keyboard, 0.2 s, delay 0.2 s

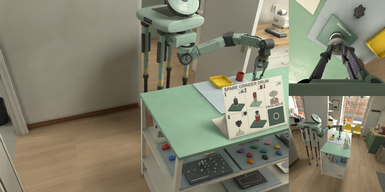R 780 866 1528, 0 100 0, -85 0 53, 25. Base. Camera 1891, 0 55 83, 100 0 0

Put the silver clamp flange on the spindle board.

> a7 r12 w12 x11
